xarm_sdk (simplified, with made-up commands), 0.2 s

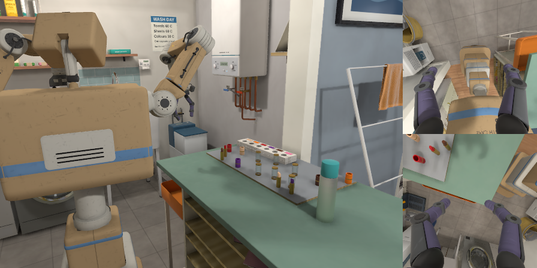R 285 -443 222, -10 -7 -99, -43 90 -2, 68, tips 0 -47 146, 0 37 147. L 404 70 284, 0 0 -100, 0 -100 0, 126, tips 0 75 146, 0 -74 147. Base. Camera -961 -63 501, 90 -34 -27, -36 -93 -2
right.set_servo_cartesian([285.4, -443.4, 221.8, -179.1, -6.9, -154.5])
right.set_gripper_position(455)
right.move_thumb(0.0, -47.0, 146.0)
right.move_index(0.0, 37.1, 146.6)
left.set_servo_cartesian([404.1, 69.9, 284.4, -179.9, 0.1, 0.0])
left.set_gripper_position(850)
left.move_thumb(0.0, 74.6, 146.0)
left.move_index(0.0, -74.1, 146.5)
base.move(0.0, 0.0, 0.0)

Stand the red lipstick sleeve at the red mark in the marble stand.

right.set_servo_cartesian([278.7, -494.9, 199.2, -178.7, -9.1, -147.0])
right.set_gripper_position(335)
right.move_thumb(0.0, -39.0, 146.0)
right.move_index(0.0, 25.1, 146.6)
left.set_servo_cartesian([404.0, 69.8, 284.4, -179.9, 0.0, 0.0])
base.move(0.1, 0.0, 0.0)
